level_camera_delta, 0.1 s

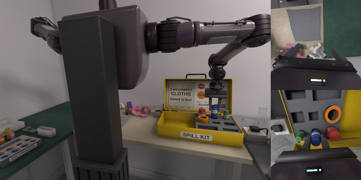R 450 321 809, 0 100 0, -94 0 35, 33. L -296 138 1045, 0 100 0, -86 0 51, 110. Base. Camera 450, -1 22 98, 100 5 0

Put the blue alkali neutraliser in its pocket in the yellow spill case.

R500504499500500500492 L500500500 B500500500
